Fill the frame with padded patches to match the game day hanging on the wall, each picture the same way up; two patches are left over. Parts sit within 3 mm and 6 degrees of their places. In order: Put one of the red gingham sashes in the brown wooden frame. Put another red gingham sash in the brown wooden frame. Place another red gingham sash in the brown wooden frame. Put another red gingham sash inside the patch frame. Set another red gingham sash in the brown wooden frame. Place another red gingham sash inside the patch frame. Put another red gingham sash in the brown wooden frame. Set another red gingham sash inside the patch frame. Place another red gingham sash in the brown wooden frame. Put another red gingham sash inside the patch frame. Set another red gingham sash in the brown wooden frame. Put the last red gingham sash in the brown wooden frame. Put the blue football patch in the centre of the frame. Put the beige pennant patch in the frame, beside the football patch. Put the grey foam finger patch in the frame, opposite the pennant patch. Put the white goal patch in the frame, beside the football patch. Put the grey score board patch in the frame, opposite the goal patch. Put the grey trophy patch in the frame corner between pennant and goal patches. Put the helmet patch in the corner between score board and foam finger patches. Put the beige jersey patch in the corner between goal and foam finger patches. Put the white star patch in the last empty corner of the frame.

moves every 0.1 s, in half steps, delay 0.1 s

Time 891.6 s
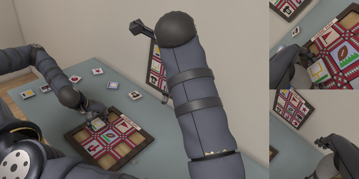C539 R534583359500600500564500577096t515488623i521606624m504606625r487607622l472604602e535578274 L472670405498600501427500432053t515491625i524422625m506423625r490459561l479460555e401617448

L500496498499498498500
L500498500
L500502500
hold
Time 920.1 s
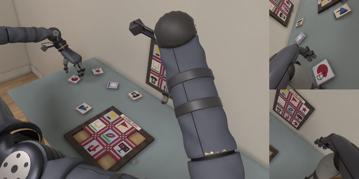C539 R534583359500600500564500577096t515488623i521606624m504606625r487607622l472604602e535579274 L427666489500600500407500537072t515497624i524410626m506410625r491460566l479461559e347602452

hold
L502518499t500495500i500503500m500504500e506498501
L503534497501502502500t500494500i500504500m500505500
L502536499t500494500i500504500m500505500
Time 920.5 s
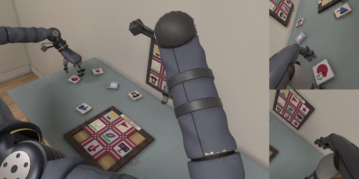C539 R534583359500600500564500577096t515488623i521606624m504606625r487607622l472604602e535578274 L427667489500600500407500536071t515496624i524410626m506410626r491460566l479461559e347602452

L502528499t500495500i500504500m500505500
L502516500t500495500i500504500m500505500
L500506500t500495500i500504500m500505500
Lt500496500i500504500m500505500
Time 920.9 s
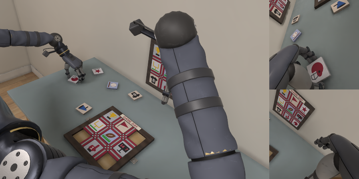C539 R534584359500600500564500577096t515488623i521606624m504606625r487607622l472604602e535578274 L428674489499600500407499537058t515489624i524415626m506417626r491460566l479461559e349604453

Lt500501500i500505500m500502500
Lt500501500i500505500m500500499
Lt500499500i499500500m500501500
L500496500t500493500i499500500m500503500r499500499l500500499
